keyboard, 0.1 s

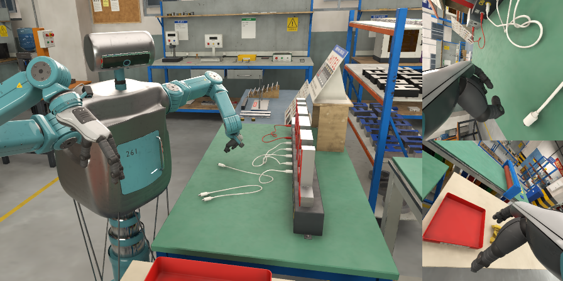R -247 304 660, 0 100 0, 81 0 -58, 96, tips 15 -12 123, 21 106 124, 4 106 125. L 70 612 1501, -41 86 30, -60 0 -80, 11, tips 18 -28 106, 18 -65 107, 6 -43 74. Base. Camera 675, -1 35 94, 100 3 0

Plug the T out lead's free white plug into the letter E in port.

B -1 -10 0.0
